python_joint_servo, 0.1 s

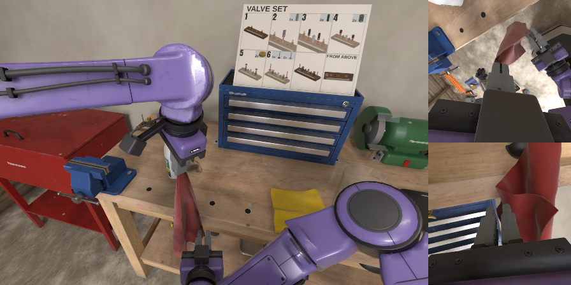R joints 105 -7 58 118 -116 -114 169, 428 97 905, 92 18 -34, -19 98 0, 12. L joints 154 32 58 105 -18 -111 48, 436 144 1151, 19 19 -96, -68 -68 -26, 2. Torso joints 702. Base. Head 10 35. Camera 137 16 1435, 81 14 -57, 18 -98 0
right.servo_j([1.837, -0.124, 1.012, 2.055, -2.030, -1.987, 2.941])
right.gripper.move(0.012)
left.servo_j([2.681, 0.550, 1.020, 1.840, -0.310, -1.930, 0.844])
left.gripper.move(0.002)
torso.move(0.702)
base.move(0.000, 0.000, 0.000)
head.move(0.176, 0.609)

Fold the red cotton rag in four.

right.servo_j([1.824, -0.035, 0.989, 2.107, -2.218, -1.862, 2.827])
left.servo_j([2.680, 0.552, 1.019, 1.844, -0.313, -1.927, 0.845])
left.gripper.move(0.000)
torso.move(0.704)
